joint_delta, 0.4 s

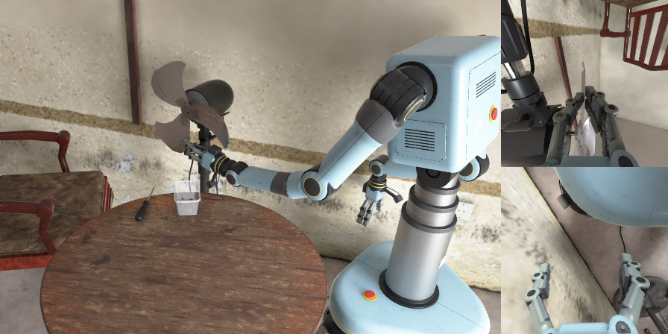R joints -9 -7 94 -7 -72 -1, 267 -198 305, 0 0 -100, 0 100 0, 104. L joints 35 3 54 9 19 -12, 765 289 604, 99 7 10, -8 99 12, 2. Torso joints 192. Camera -400 1359 1463, 54 -66 -51, -75 -66 5

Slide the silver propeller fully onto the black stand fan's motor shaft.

L505505491434505550498
